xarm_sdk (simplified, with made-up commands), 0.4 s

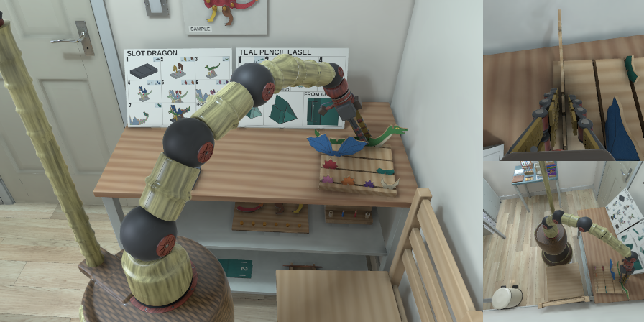R 858 -191 791, 21 -47 -86, -91 -43 1, 16. Base. Camera -315 -550 1691, 60 47 -65, 59 -81 -4
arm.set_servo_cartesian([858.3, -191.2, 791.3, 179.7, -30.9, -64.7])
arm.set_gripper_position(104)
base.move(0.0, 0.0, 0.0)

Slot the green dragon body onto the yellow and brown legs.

arm.set_servo_cartesian([858.2, -190.9, 791.2, 179.7, -30.9, -64.7])
arm.set_gripper_position(0)
base.move(0.2, 0.1, 0.0)
